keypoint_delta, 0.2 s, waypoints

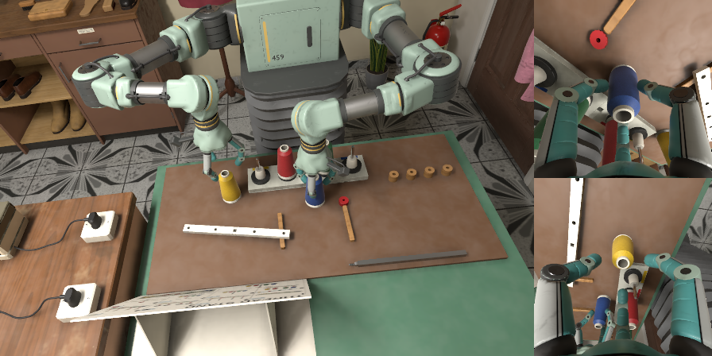R -209 728 669, 1 100 0, 34 0 94, 69, tips 0 -43 147, 37 22 147, -37 21 147. L 35 799 634, 0 100 0, -21 0 -98, 47, tips 0 32 146, 27 -16 146, -26 -15 146. Base. Camera 878, -9 76 64, 99 12 0

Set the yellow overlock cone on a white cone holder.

R500500500498500495501500504t500500500i500500500m500500500 L500500500501500505499500495t500497500i496503500m500500500
